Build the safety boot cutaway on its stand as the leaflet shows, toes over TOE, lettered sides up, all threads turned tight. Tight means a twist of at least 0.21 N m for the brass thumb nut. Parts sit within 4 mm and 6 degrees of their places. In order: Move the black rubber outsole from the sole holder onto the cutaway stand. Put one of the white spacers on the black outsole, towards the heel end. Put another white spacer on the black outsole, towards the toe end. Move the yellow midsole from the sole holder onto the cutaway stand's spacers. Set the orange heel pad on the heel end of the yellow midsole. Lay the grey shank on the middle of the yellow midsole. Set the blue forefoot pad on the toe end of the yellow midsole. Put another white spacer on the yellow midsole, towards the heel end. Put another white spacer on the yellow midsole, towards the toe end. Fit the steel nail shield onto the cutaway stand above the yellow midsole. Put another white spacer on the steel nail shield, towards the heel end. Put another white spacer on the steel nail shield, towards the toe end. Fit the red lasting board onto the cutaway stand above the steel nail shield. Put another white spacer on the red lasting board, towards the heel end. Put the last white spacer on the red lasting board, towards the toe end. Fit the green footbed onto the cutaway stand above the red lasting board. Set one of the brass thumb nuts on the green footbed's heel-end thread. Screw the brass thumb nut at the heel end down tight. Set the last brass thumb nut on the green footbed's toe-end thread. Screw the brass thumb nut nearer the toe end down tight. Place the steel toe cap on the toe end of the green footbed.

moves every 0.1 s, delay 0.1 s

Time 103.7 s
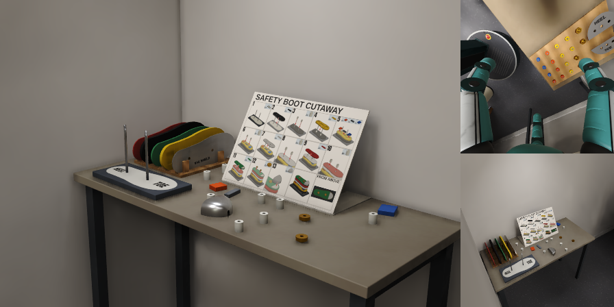C516 R279613528500600500535500594148t500416653i573542653m427542653e314545485

hold
R500498505503504500500t500506500i495497500m505497500
R501494514507510499500t500512500i490494500m510494500
R502489525512519499500t500511500i490494500m510494500
R502483533516528500500t500509500i491495500m509495500
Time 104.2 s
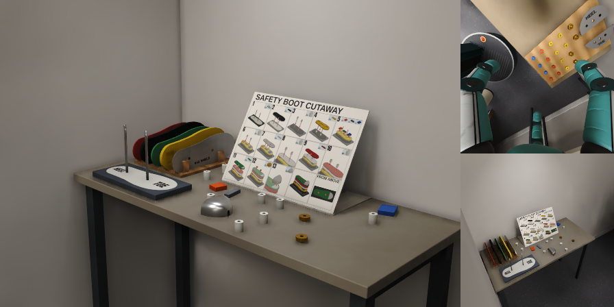C516 R280612531501600506543494590134t500425653i565538653m435538653e314546484

R503479538519534502500t500506500i491495500m509495500
R505475540521538503500t500505500i491495500m509495500
R506473540522540504500t500505500i491495500m509495500
R506472539522540506500t500507500i491495500m509495500
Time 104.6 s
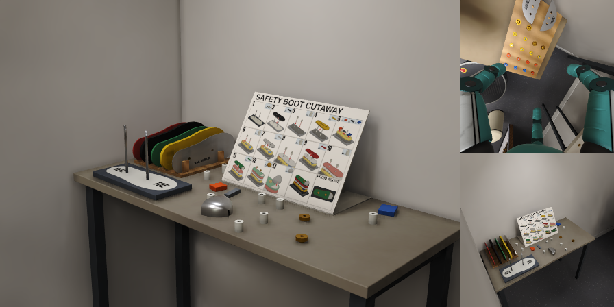C516 R281603548508595531580476554112t500433653i554531653m446531653e317550480

R507472538522539508500t500508500i491495500m509495500
R508470538523538511500t500508500i490494500m510494500
R508470536522536512500t500508500i490494500m510494500
R508471533521533512500t500508500i490494500m510494500
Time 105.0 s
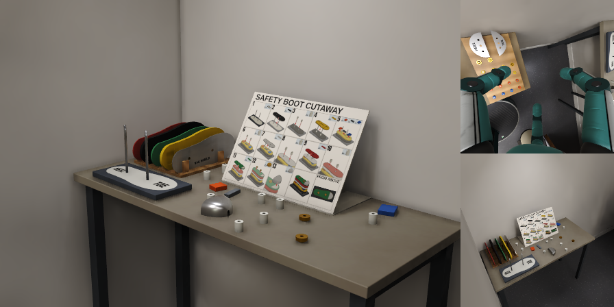C516 R284592562518586548597477503092t500441653i545526653m455526653e318553476

R507475528518526511500t500508500i489494500m511494500
R505481521515518509500t500509500i489494500m511494500
R503489512509510505500t500512500i489494500m511494500
R501496505504504502500t500512500i489493500m511493500
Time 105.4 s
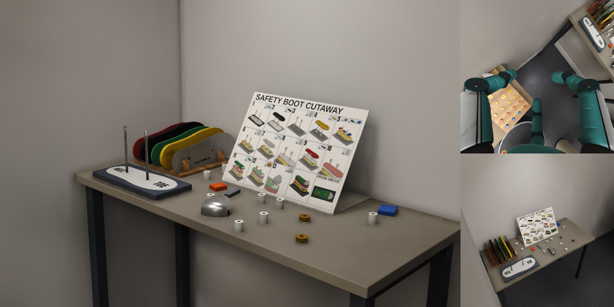C516 R288581575527575561592499461062t500453653i531518653m469518653e317553476

R500499501t500513499i495497499m505497499
Rt500513499i495497499m505497499
Rt500510499i498499499m502499499
Rt500508497i486492495m514492495
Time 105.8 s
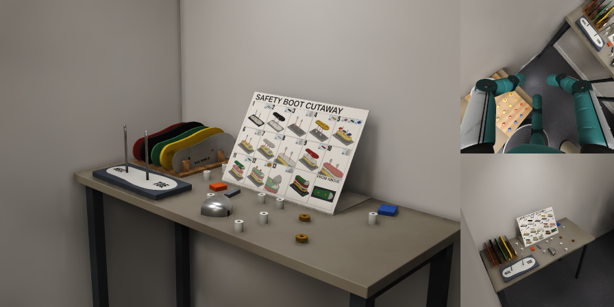C516 R288580575527574562591500459039t500470652i523513652m477513652e317553475

Rt500501500i499499500m501499500 B503500499
Rt500501500i498499499m502499499 B510500496
Rt500512496i488493494m512493494 B520500491
Rt500500501i503502502m497502502 B530500486
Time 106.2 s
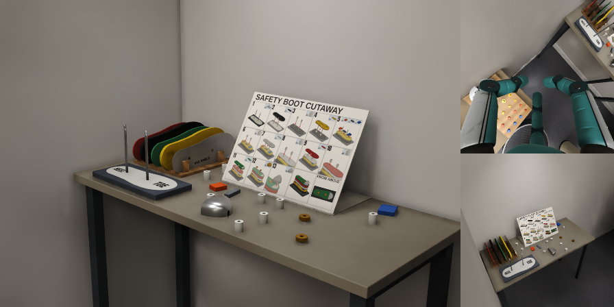C516 R289580577528574562591500459028t500474651i518510651m482510651e318553477

Rt500501500i499499500m501499500 B539499482
Rt500495503i510505504m490506504 B547499478
R502501503m494503502 B554499475
B560499474
